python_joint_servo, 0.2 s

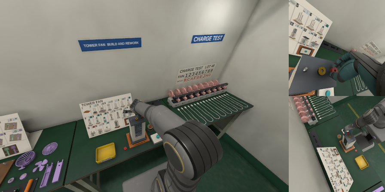R joints 7 -3 13 124 -38 37 68, 454 -14 256, -1 1 -100, 82 -57 -2, 13, tips 12 26 104, 20 50 106, 5 53 105. Torso joints 570. Base. Camera 20 128 776, 75 -29 -60, -36 -93 0
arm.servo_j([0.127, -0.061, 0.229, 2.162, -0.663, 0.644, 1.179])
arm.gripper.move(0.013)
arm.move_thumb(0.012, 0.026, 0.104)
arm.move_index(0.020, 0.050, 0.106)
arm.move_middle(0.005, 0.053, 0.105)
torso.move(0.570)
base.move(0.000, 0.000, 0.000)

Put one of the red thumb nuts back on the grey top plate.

arm.servo_j([0.076, 0.106, 0.300, 1.983, -0.776, 1.066, 1.776])
arm.gripper.move(0.000)
arm.move_thumb(0.014, 0.038, 0.100)
arm.move_index(0.018, 0.043, 0.103)
arm.move_middle(0.005, 0.046, 0.102)
